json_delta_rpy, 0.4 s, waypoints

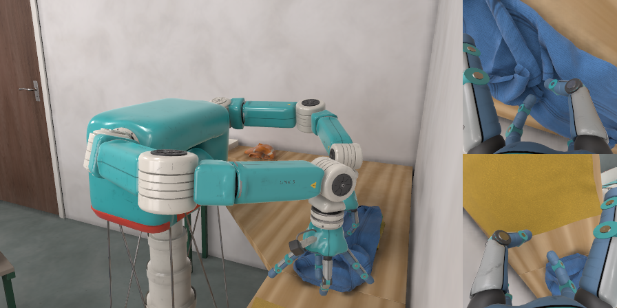R 541 -244 117, -1 -1 -100, -38 93 0, 35, tips 0 -24 123, 96 0 108, 0 24 123, -92 0 112. L 520 71 73, 0 1 -100, -96 27 0, 22, tips 0 18 123, 97 0 108, 0 -17 122, -92 0 112. Base. Camera 662 -901 564, -42 86 -28, 90 43 0

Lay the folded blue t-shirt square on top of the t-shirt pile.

{"right": {"position": {"x": 0.1, "y": 0.1, "z": 0.0}, "thumb": {"thumb_x": 0.0, "thumb_y": 0.1, "thumb_z": 0.0}, "index": {"index_x": -0.6, "index_y": 0.0, "index_z": -0.3}, "middle": {"middle_x": 0.0, "middle_y": 0.3, "middle_z": 0.1}, "ring": {"ring_x": -3.9, "ring_y": 0.0, "ring_z": -3.9}}, "left": {"position": {"x": 0.2, "y": -0.8, "z": -6.5}, "rotation": {"roll": 0.0, "pitch": 0.1, "yaw": -3.6}, "grip": 0.19, "thumb": {"thumb_x": 0.0, "thumb_y": 0.7, "thumb_z": 0.7}, "index": {"index_x": 0.1, "index_y": 0.0, "index_z": 0.6}, "middle": {"middle_x": 0.0, "middle_y": -1.8, "middle_z": 0.6}, "ring": {"ring_x": -3.3, "ring_y": 0.0, "ring_z": -3.2}}, "base": {"forward": 0.2, "left": 0.0, "turn_left": 0.0}}
